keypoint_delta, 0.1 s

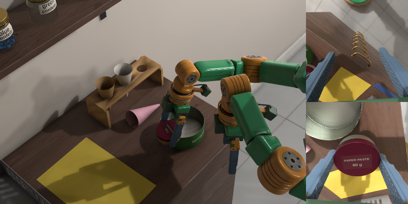R -14 1149 957, -25 96 -10, 32 -1 -95, 74. L 136 991 751, 0 100 0, 4 0 -100, 80. Camera 1256, -4 73 69, 100 5 0

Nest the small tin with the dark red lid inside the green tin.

R517498530515502508484501510 L500500500500500501500500501
